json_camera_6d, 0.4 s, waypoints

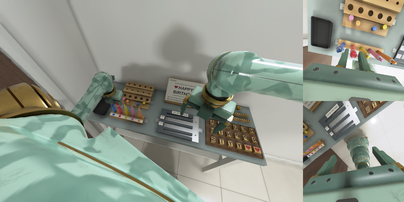R 165 68 402, 0 62 79, 81 46 -36, 110. L -204 12 686, 5 47 88, 97 20 -16, 30. Base. Camera 1488, 0 -62 -79
{"right": {"position": [0.165, 0.068, 0.402], "rotation": [0.587, -0.637, 0.499, 0.809, 0.462, -0.363], "gripper": 0.110}, "left": {"position": [-0.204, 0.012, 0.686], "rotation": [0.251, -0.861, 0.443, 0.967, 0.200, -0.159], "gripper": 0.030}, "base": [0.000, 0.000, 0.000]}

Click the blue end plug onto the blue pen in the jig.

{"right": {"position": [0.166, 0.068, 0.401], "rotation": [0.587, -0.637, 0.499, 0.809, 0.463, -0.362], "gripper": 0.110}, "left": {"position": [-0.201, -0.006, 0.665], "rotation": [0.251, -0.861, 0.443, 0.967, 0.200, -0.159], "gripper": 0.030}, "base": [0.000, 0.000, 0.000]}
